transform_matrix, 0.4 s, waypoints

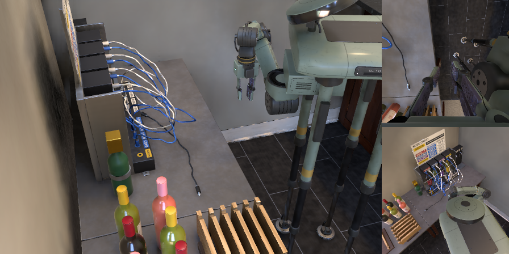R 371 3 1021, -2 4 -100, -95 -31 0, 27. Base. Camera 417 1349 1924, 10 -78 -62, -99 -11 -3
matrix: 0.308 -0.951 -0.017 0.371 -0.950 -0.308 0.039 0.003 -0.043 0.004 -0.999 1.021; gripper: 0.027
base: 0.000 0.000 0.000

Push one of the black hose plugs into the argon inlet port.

matrix: 0.308 -0.951 -0.017 0.371 -0.950 -0.308 0.040 0.002 -0.043 0.004 -0.999 1.020
base: -0.040 0.075 -0.002
